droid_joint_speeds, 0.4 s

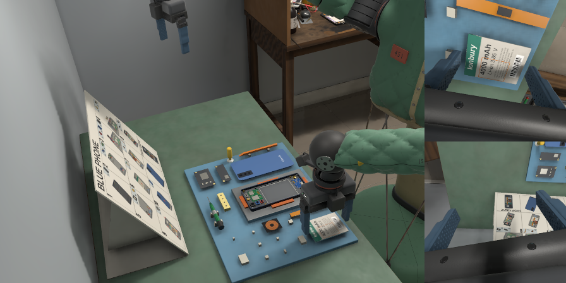R joints 129 47 -110 93 -64 97 -137, 782 -299 343, 0 0 -100, 0 100 0, 110. L joints 113 48 -117 113 100 -75 -45, 719 221 39, 0 0 -100, -96 26 0, 93. Torso joints 540. Camera 1265 716 829, -39 -70 -60, -83 55 -10

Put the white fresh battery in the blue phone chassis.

[0.00, 0.00, 0.00, 0.00, 0.00, 0.00, 0.00, 0.00, -0.02, 0.00, 0.00, 0.00, -0.02, 0.01, 0.00, 0.16, 0.000]
